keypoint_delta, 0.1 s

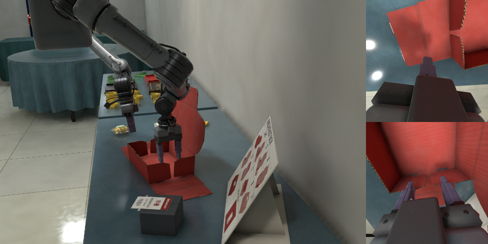R -78 605 1492, 2 100 0, 92 -1 39, 61. L -255 593 1811, 14 99 -10, 1 -10 -100, 0. Base. Camera 1479, -1 30 95, 100 4 0

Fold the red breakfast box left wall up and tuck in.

R504511500492499499500501503 L504512535491503511485502511 B500500500
